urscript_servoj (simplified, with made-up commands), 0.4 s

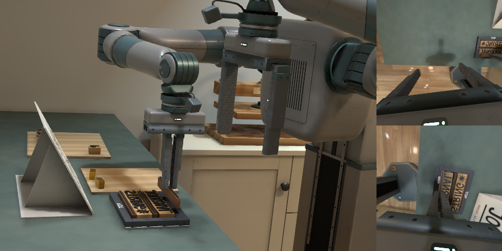R joints 89 6 -93 104 -92 87 18, 490 85 71, 0 0 -100, 99 -17 0, 8. L joints 110 66 -91 107 -77 104 -137, 528 423 261, 0 0 -100, 0 -100 0, 128. Torso joints 683. Base. Camera 1073 1214 467, -47 -86 -20, -88 46 9
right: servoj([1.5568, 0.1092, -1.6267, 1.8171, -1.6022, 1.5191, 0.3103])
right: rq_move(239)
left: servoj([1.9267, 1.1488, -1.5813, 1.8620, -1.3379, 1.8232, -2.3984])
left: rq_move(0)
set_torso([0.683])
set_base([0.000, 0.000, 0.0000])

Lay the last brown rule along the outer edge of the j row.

right: servoj([1.5350, 0.1086, -1.6448, 1.8162, -1.6280, 1.5042, 0.3117])
right: rq_move(255)
set_base([0.000, 0.000, -0.0006])
